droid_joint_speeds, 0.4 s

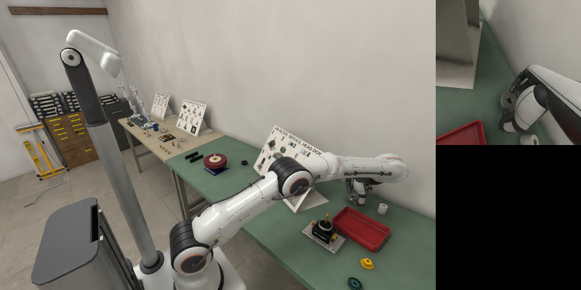R joints 15 58 49 18 72 -98, 835 -78 18, 0 0 -100, 67 74 0, 28, tips 22 32 158, 23 101 159, 9 63 90, -14 59 80, -31 59 73. Torso joints 461. Base. Camera -22 -403 715, 42 79 -44, 86 -51 -10

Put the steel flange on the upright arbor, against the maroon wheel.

[0.00, -0.02, -0.02, -0.03, 0.04, 0.02, 0.90, 0.000, 0.000, 0.000, 0.000, 0.000, 0.000, 0.000, 0.000, 0.000, -0.001, 0.003, -0.001, 0.000, 0.000, 0.000, 0.000, 0.000, 0.000, 0.000]
